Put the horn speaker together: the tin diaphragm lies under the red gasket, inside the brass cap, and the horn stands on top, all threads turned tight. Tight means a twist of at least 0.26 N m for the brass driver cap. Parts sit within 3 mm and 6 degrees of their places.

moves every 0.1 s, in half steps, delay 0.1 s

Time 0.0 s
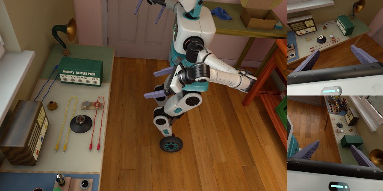C547 R523674572465563431407480529128e539684672 L529685439433566534533486593128e639669440

hold
B500500504
B500500513
B500500526
L502500499 B500500538
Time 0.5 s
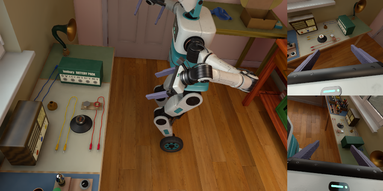C547 R522674568468563430405480526128e534684669 L534685436432566531529486595128e644669441

B500500549
R501500497 L502500499 B500500558
L502500499 B500500566
B500500571
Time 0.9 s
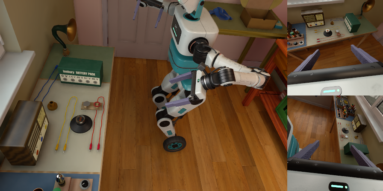C547 R522674553481563425402480509128e516684654 L557685425428566519512486598128e664669450

B500500573
B500500573
L500500500 B500500571
B500500566
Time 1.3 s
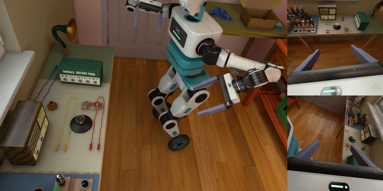C547 R526674534498563423403480486128e497683631 L589685417425566502490486598128e688670466

B500500559
B500500551
B500500541
R498500501 B500500529
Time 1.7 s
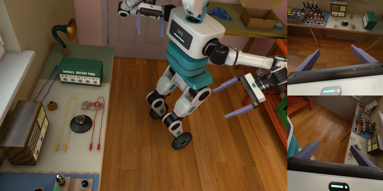C547 R531674522511564423406480471128e487683613 L613685416426566490474486595128e702670480

L497500499 B500500516
L496500500 B502500505
R498500501 B509500500
R498500501 B520500500
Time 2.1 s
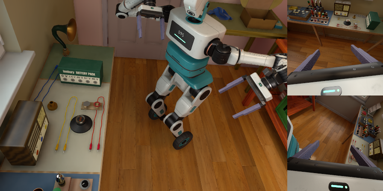C547 R531674519512563424407480468128e484684609 L615685416426566488471486595128e703669482

B531500501
B542500502
B550500502
B557500502
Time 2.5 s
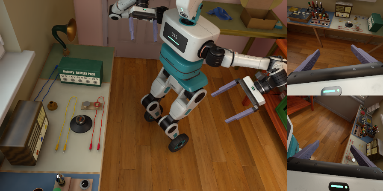C547 R517674509513563424407480468128e469684598 L601685406426566487471486595128e688669473

B561500502
B563500502
B563500502
B561500502
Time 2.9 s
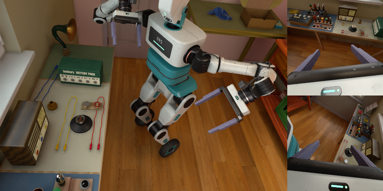C547 R493674493513563424408480467128e446684582 L578685390426566487470486594128e666669457

B557500502
B550500502
B542501501
B532501501
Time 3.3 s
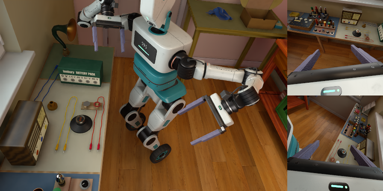C547 R474674479514563424408480467128e427684568 L560685377426566487470486594128e647669445

B521500501
B510499500
hold
hold
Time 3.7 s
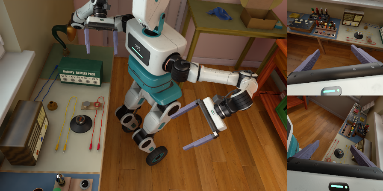C547 R469674476514563424408480467128e422684565 L555685374426566487470486594128e642669442

hold
hold
hold
hold
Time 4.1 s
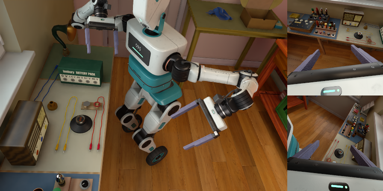C547 R470674476514563424408480467128e422684565 L556685374426566487470486594128e642669442

L489508509500504500460
L475516520500508500460
L455526537497516499460
L438538552497522499460
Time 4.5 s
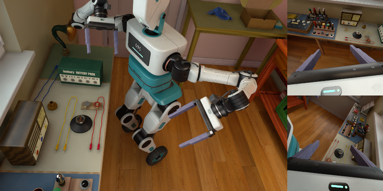C547 R470674476514563424408480467128e422684565 L550689379426566491476486596099e642670441

L429544557497524499460
L428546558497524499467
L427546561497524499500
L427546561499526498500
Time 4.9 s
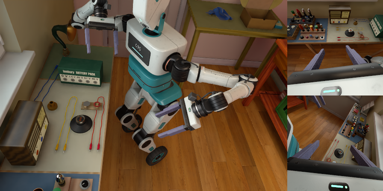C547 R470674476514563424408480467128e422684565 L534699392426567503494489599065e641671435

L429546560499526498500
L429546560497524499500e476504445
L429546560496524500500
L429544560496526500500
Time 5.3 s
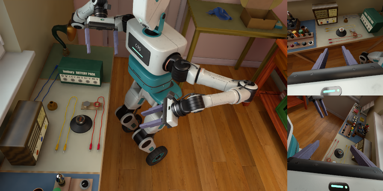C547 R470674476514563424408480467128e422684565 L517709405428568516514491599055e635671422

L429544560497526499500
L429546560497524499500
L429546560498524501500
L429546560498526501500
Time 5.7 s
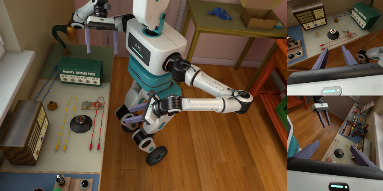C547 R470674476514563424408480467128e422684565 L501720419433569529533493594055e621673405

L429544557496524500500
L429544557496524500500
L429544557498524501500
L430546559498524501500e393538455
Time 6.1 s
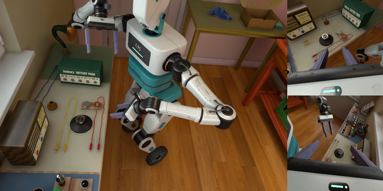C547 R470674476514563424408480467128e422683565 L485730432440569540551495586055e599681390

L430546559497524502500
L429544557497526502500
L432546558496526500500
L431546556497524502500
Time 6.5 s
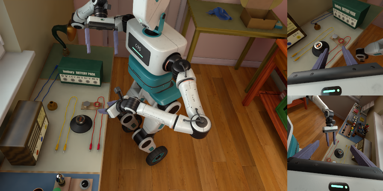C547 R470674476514563424408480467128e422684565 L469740445449570550568497574055e574690384

L429546557497524502500
L432546558497524502500
L433544555497522502500
L437542550498522501500
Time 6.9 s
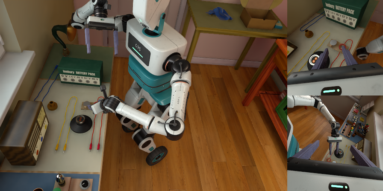C547 R470674476514563424408480467128e422683565 L454751458458571557580499560055e550699388

L453530538498516501500
L471518525498510501500
L487508510
hold
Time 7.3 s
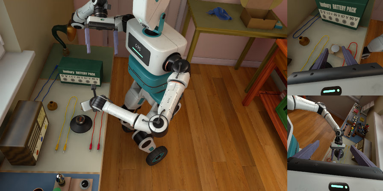C547 R470674476514563424408480467128e422684565 L446756465464571560586499552055e539703392

hold
L500500500
L498502501
L495508508
L492516514
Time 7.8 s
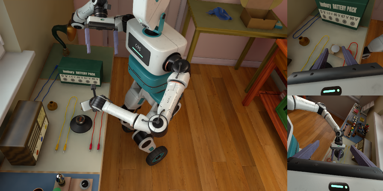C547 R470674476514563424408480467128e422684565 L446756465463571560585500552055e539703393

L487524522e483506510
L485528525501500502500
L486524523
L491520515
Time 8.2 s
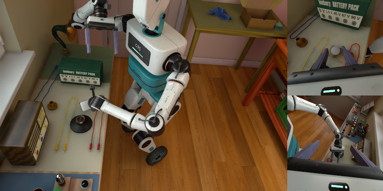C547 R470674476514563424408480467128e422684565 L443761470463570561585500552055e535705396

L495510508
hold
hold
L500500500500500500482
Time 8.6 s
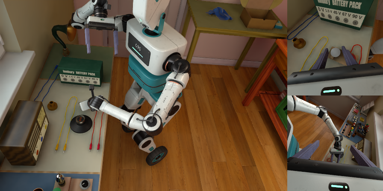C547 R470674476514563424408480467128e422684565 L442763471463570561585500552055e534706396

hold
hold
hold
hold
hold
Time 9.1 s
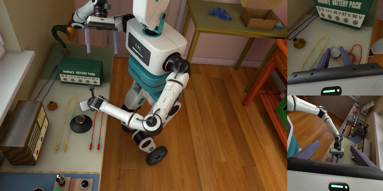C547 R470674476514563424408480467128e422684565 L442763471463570561585500552040e534706396

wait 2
L499484498500498500500
L498468492500494500500
L496466479498482501500
L495470468500470500500
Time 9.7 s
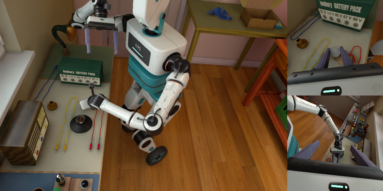C547 R470674476514563424408480467128e422684565 L442758469459571558582501558040e535703394

L495476461500466500500
L494482459500464500500
L494484459502464499500
L495484456502464499500
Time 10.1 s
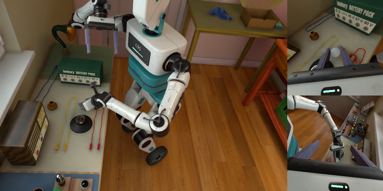C547 R470674476514563424408480467128e422684565 L441753460445570545563500578040e542699390

L495486456500464500500
L495488456500462500500
L495488454500462500500
L498492450500464500500
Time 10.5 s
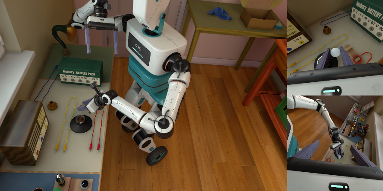C547 R470674476514563424408480467128e422684565 L440750450434570527539500592040e546700389

L498502443500464500500
L497510441500468500500
L497516453500480500500e512502497
L500520465500490500500
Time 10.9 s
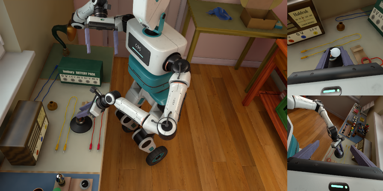C547 R470674476514563424408480467128e422684565 L439752438430570512517500599040e549702389

L500514481
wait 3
L500500500
hold
L500502500
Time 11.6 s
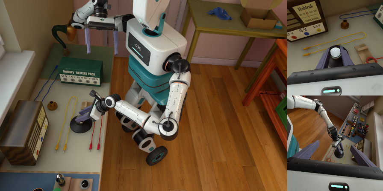C547 R470674476514563424408480467128e422684565 L439754436430570511516500599040e550702389

L500504500
hold
hold
L500500500500500500515
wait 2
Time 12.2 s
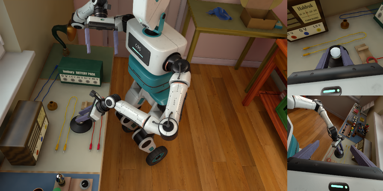C547 R470674476514563424408480467128e422684565 L439754436430570511516500599040e550702389

hold
hold
hold
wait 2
L505486501
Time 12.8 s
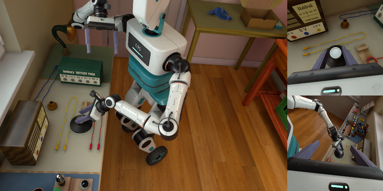C547 R470674476514563424408480467128e422684565 L439754436430570511516500599055e550702389

L515472505500504500460
L530470519500516500500
L543478537500528500500
L547492546500534500500
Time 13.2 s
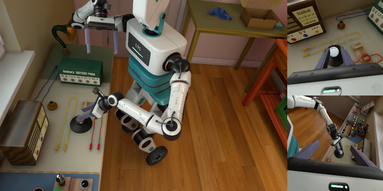C547 R470674476514563424408480467128e422684565 L445749440431570519527500596021e555699387

L546502549500536500500
L545506550502536499500
L545506550502536499500
L545506547499536498500e509484495
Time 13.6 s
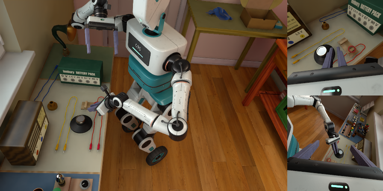C547 R470674476514563424408480467128e422684565 L456749451439570537552500585015e560696385

L543504544500534500500e505484497
L532504534500526500500
L521504522500518500500
L512502512
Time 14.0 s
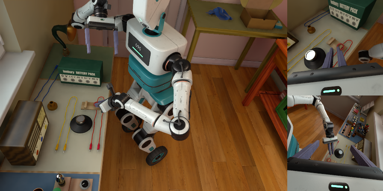C547 R470674476514563424408480467128e422684565 L463750459448570548568501573015e560694385

hold
L500500500
hold
L498502501
L494510506
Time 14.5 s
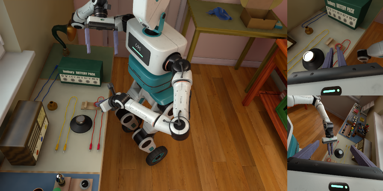C547 R470674476514563424408480467128e422684565 L463750459448570549569500573015e560694385

L487518513
L480526517
L476532522
L475534525
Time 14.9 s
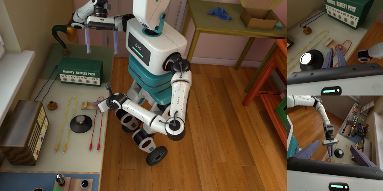C547 R470674476514563424408480467128e422683565 L459756463448570549569500572015e555698387

L474534523
L478528518
L485522514
L493512507
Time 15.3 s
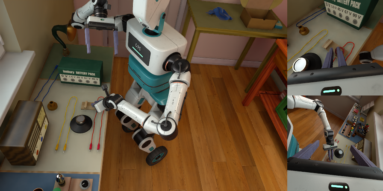C547 R470674476514563424408480467128e422683565 L454762467448570549569500573015e549703390

hold
L500500500
L500500500499500498485
hold
hold
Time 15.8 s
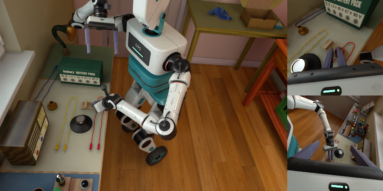C547 R470674476514563424408480467128e422684565 L454763468449571548569500573015e548703390

hold
hold
hold
hold
